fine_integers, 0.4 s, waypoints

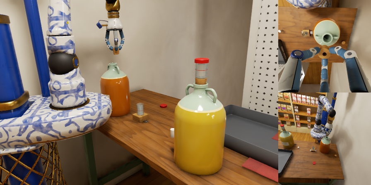R 287 280 1117, -1 -1 -100, 0 100 -1, 28, tips 0 -23 146, 19 11 146, -19 11 146. Base. Camera 205 -844 1208, 16 94 -30, 98 -19 -5
28653,28009,111682,21,-31343,96,2802,0,-2263,14599,1898,1103,14621,-1863,1063,14621,0,0,0

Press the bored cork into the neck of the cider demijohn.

27153,28383,112260,8,-31252,134,1324,0,-1091,14096,287,138,13781,-249,113,13800,10,3,1
